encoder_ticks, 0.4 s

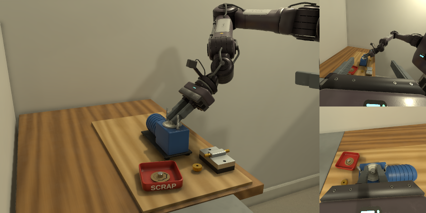R joints 96 67 -113 121 -35 -45 -54, 567 -244 116, 78 -3 -63, -4 -100 0, 25. L joints 56 61 -37 90 -65 58 -130, 512 173 334, -3 -99 -10, -100 2 7, 110. Torso joints 730. Base. Camera 963 470 434, -42 -85 -33, -90 44 1
3143,2807,763,3428,1652,1534,1439,25,2689,2738,1625,3068,1312,2713,567,110,730,0,0,2048

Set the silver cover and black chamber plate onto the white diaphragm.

3180,2814,811,3450,1544,1560,1503,25,2689,2738,1625,3068,1312,2713,568,110,730,0,0,2048
